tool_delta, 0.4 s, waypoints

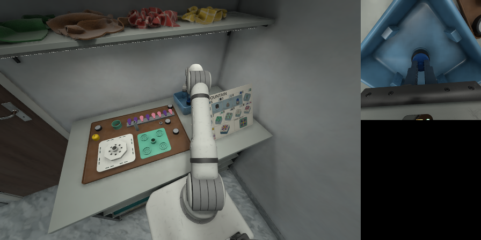R 73 633 818, 0 100 1, -98 0 19, 12. Base. Camera 706, 0 74 67, 100 0 0

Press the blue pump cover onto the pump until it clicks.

R502500526500501500488 B500500500
